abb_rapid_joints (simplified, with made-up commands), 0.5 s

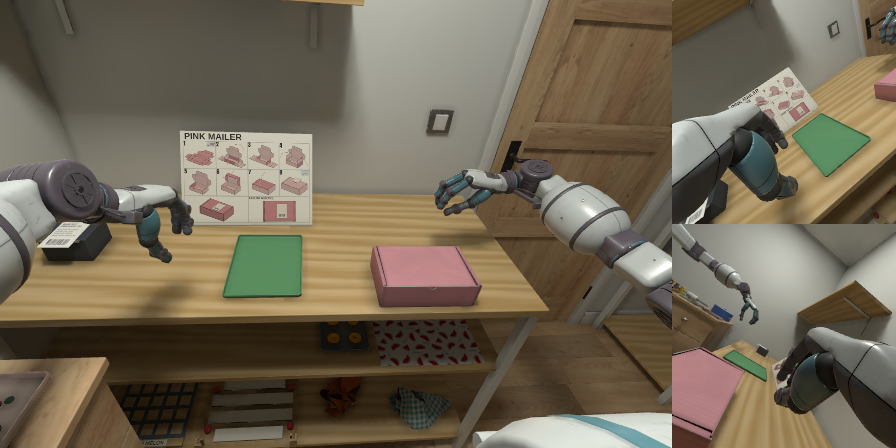R joints 83 24 -41 54 123 -75 -78, 883 -60 169, 3 67 -74, 3 74 67, 14, tips 21 41 153, 30 75 154, 6 75 155. L joints 83 96 -63 102 104 -37 -10, 647 603 223, 19 -12 -97, -96 20 -21, 52, tips 21 -22 153, 30 -94 155, 5 -95 154. Torso joints 470. Base. Camera 89 338 649, 82 -9 -56, -7 -100 6
T_ROB_R: MoveAbsJ [83.5,23.6,-41.0,54.1,122.6,-75.0,-78.4], v10, fine, tool0;
T_ROB_R: g_MoveTo 13.8;
T_ROB_R: Set_thumb [21.3,41.0,153.5];
T_ROB_R: Set_index [29.9,75.2,154.5];
T_ROB_R: Set_middle [5.8,75.3,154.7];
T_ROB_L: MoveAbsJ [83.3,95.8,-63.1,102.2,103.8,-37.3,-9.9], v10, fine, tool0;
T_ROB_L: g_MoveTo 52.3;
T_ROB_L: Set_thumb [20.9,-21.7,153.4];
T_ROB_L: Set_index [29.7,-94.3,154.7];
T_ROB_L: Set_middle [5.4,-94.6,154.2];
Set_torso [469.8];
Set_base [0.0,0.0,0.0];

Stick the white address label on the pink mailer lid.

T_ROB_R: MoveAbsJ [83.5,23.6,-41.0,54.0,122.6,-75.1,-78.4], v10, fine, tool0;
T_ROB_R: g_MoveTo 14.1;
T_ROB_R: Set_thumb [21.0,40.9,153.8];
T_ROB_R: Set_index [29.8,74.3,154.5];
T_ROB_R: Set_middle [5.8,75.5,154.8];
T_ROB_L: MoveAbsJ [83.1,95.7,-66.3,86.6,123.6,-34.0,-32.7], v300, fine, tool0;
T_ROB_L: g_MoveTo 52.5;
T_ROB_L: Set_thumb [21.0,-21.9,153.4];
T_ROB_L: Set_middle [5.4,-94.7,154.2];
Set_base [-0.1,0.0,0.0];
